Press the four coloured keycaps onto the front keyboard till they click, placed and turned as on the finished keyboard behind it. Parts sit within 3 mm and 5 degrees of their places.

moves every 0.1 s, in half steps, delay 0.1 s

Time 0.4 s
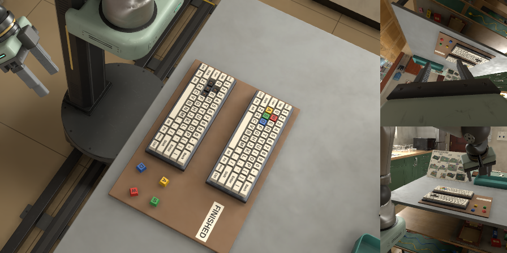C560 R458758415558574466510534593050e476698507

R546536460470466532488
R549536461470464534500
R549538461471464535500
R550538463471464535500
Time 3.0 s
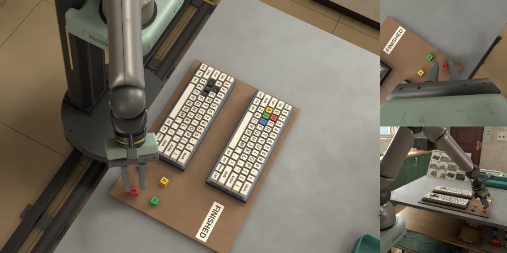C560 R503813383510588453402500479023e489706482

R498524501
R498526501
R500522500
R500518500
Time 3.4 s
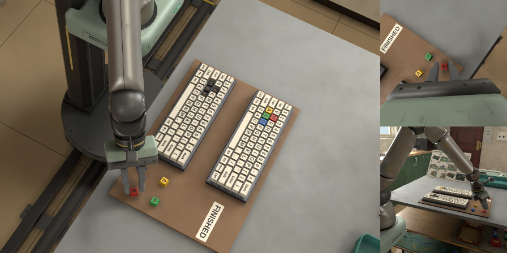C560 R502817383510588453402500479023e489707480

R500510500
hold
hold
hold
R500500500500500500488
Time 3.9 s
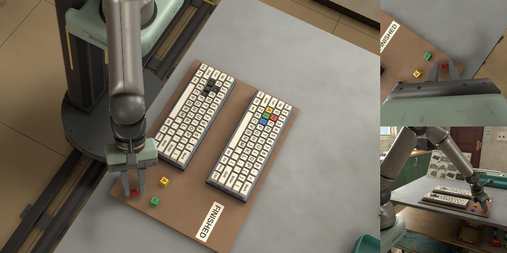C560 R502819384510588453402500479023e489708479

hold
hold
hold
R500504500
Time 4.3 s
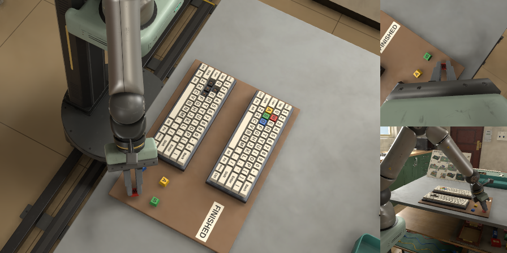C560 R502819383510588453402500479011e489708479

hold
hold
R500502500
R500500500500500500512
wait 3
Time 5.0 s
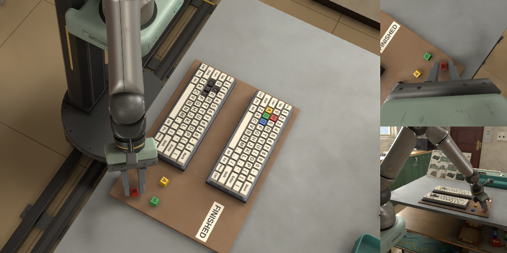C560 R502819383510588453402500479023e489708479

hold
R500502500
R500506500
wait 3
R500500500500500500488
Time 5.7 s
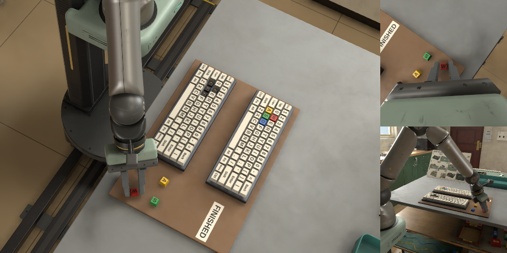C560 R502820383510588453402500479023e489708479

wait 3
R500500500500500500496
hold
hold
R500486500
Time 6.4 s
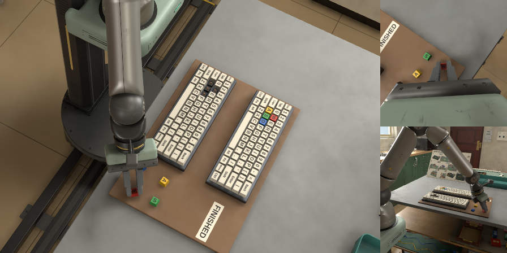C560 R502820383510588453402500479014e489708479

R504468505500496500500
R520454529500486500500
R539450553500476500500
R553460571500472500500
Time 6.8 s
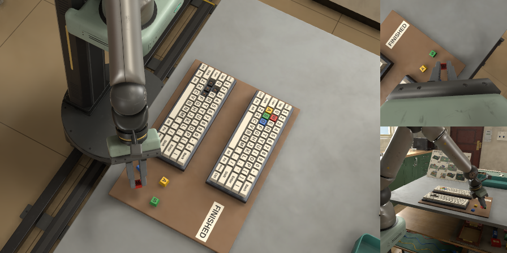C560 R505812388513588454404500472014e488705484

R558476580502470499500
R560486584502470499500e492480555
R560492584500472500500
R560494584500472500500
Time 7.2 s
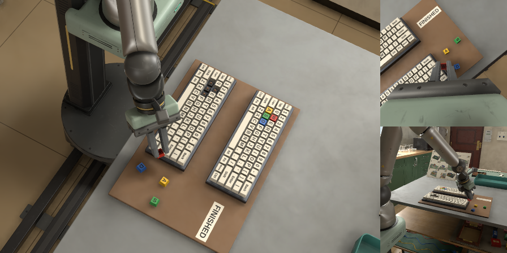C560 R518807406523588458413500451014e486699498

R562496585502470499500
R560496586502470499500
R560498584500470500500
R560500584500470500500
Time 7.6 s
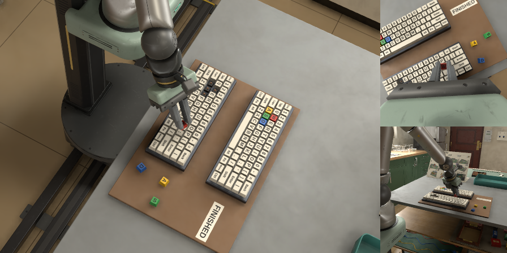C560 R531806425532588464426500433014e489696510

R562502583501472497500
R560504586502472499500
R560506584500470500500
R549510569500474500500
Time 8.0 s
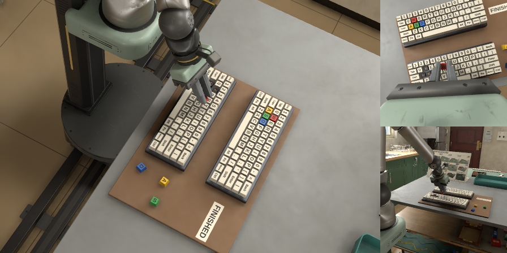C560 R546807447540588473445499417014e497695524

R537514554502480499500
R522514534502488499500
R510510515500494500500
R504506505
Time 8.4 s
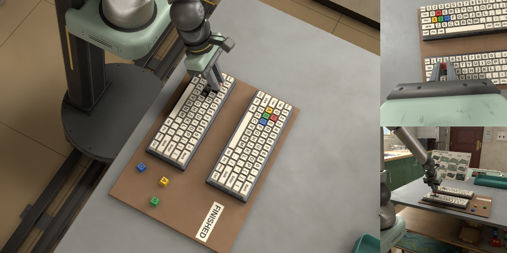C560 R552809455542588478454500411014e498695526

hold
hold
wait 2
R499508498
R499516498
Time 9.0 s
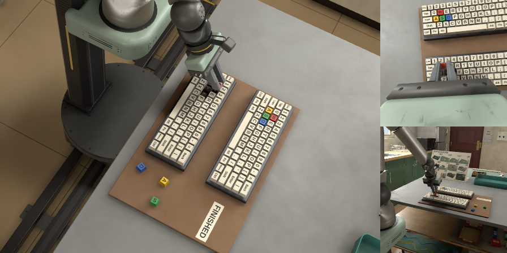C560 R552810455542588478454500411014e497695524

R499518498
R498514501500502500500
R500510500
R500508500
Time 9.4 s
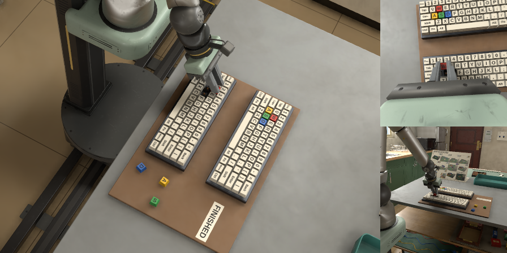C560 R552813455542588478453500412014e496695521

hold
R500502500
hold
R500500500
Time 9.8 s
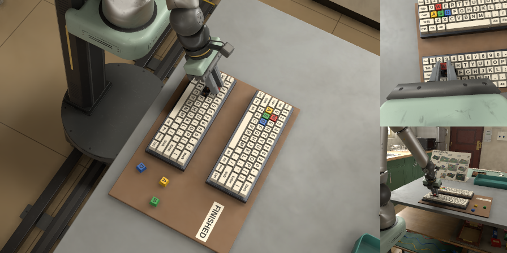C560 R552814455542588478453500412014e496695519

R500500500499500498510
R500500500499500498505
hold
hold
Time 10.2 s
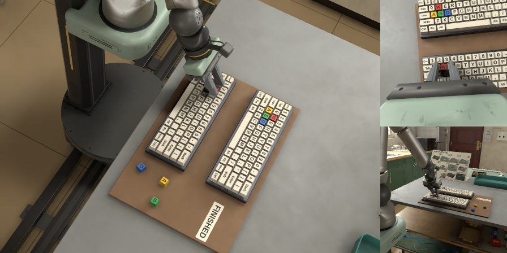C560 R552814454543587477453500412020e496695519

hold
hold
R501494502505498507500
R499490503508498514481
R498492501511500522500
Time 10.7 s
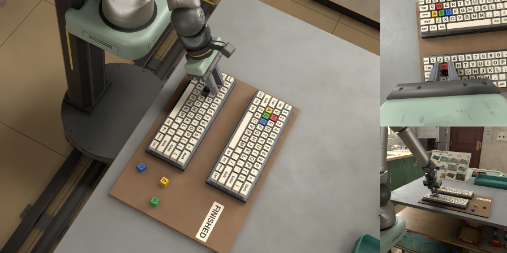C560 R552813455539590480454500411005e496695520

R496496501515500526500
R494498502516500530500
R494500502518500534500
R494504500516500534500
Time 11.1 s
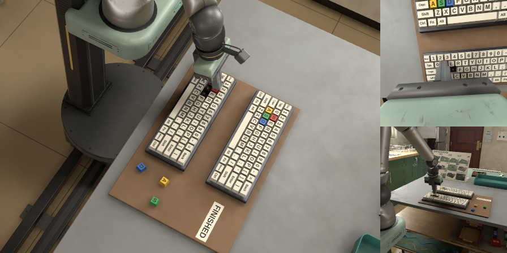C560 R551812456520597490454501411000e496695515

R496506500515500531500
R498506501512500523500
R500508500
R500510500
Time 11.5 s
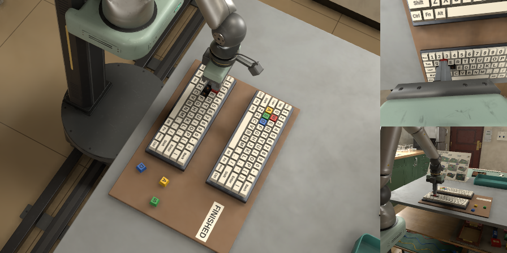C560 R550814455500600500454500411000e497698501

R498512501500500500500
R500514500
R500514500
R500518500
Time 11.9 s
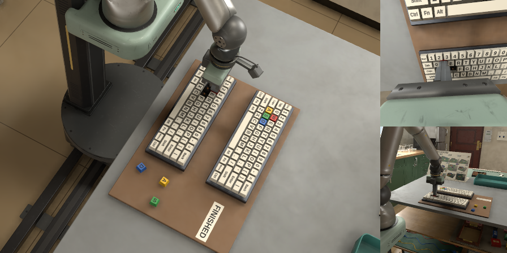C560 R550815455500600500454500411000e497699500

hold
hold
R499502498
R492486490499500498524
R469470461491506484500
